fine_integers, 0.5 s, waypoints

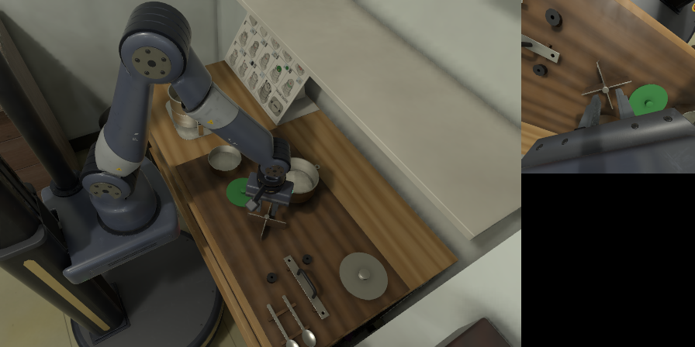R 378 -180 90, 1 0 -100, -71 71 0, 30. Base. Camera 69 -564 907, 35 48 -80, 86 -51 7
37796,-17985,9022,-11962,28916,1,3004,0,0,0

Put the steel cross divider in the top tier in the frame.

37901,-18569,8853,-11786,29006,-103,3004,-1,0,1
